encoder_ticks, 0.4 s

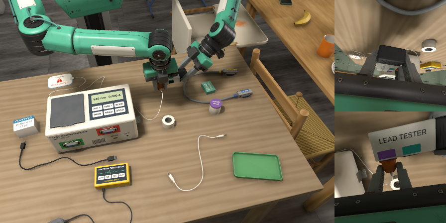R joints 87 -1 -90 63 -86 90 -107, 629 108 114, -13 3 -99, 15 99 1, 26. L joints 94 54 -109 94 135 -56 -75, 595 211 109, -8 -68 -73, 99 -10 -1, 48. Torso joints 591. Base. Camera 1257 -130 817, -57 24 -79, 39 92 -1
3038,2037,1029,2763,1071,3078,826,26,3120,2664,810,3121,3584,1409,1190,48,591,0,0,2048

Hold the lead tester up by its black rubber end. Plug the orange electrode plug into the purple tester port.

3040,2014,1028,2713,1071,3082,768,0,3125,2673,805,3133,3573,1451,1226,38,591,0,0,2048
